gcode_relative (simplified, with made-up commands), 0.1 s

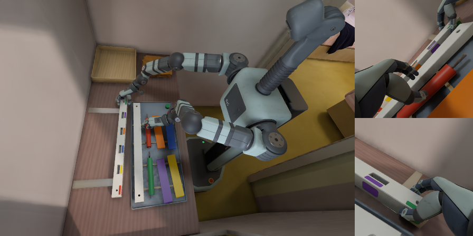R 648 -243 813, 12 47 -88, 99 1 14, 38, tips 14 14 105, 20 65 105, 5 63 105, -8 36 47. L 494 -66 849, 32 -2 -95, -95 -3 -32, 37, tips 13 -15 104, 20 -64 105, 5 -65 106, -8 -34 56. Base. Camera 546 391 1727, -22 -49 -84, -98 11 19

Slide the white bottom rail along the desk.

T1 G91 G1 X0.0 Y0.0 Z0.0 A0.0 B0.0 C0.0 S23.0
T2 G91 G1 X0.0 Y0.0 Z0.0 A0.0 B0.0 C0.0 S37.4
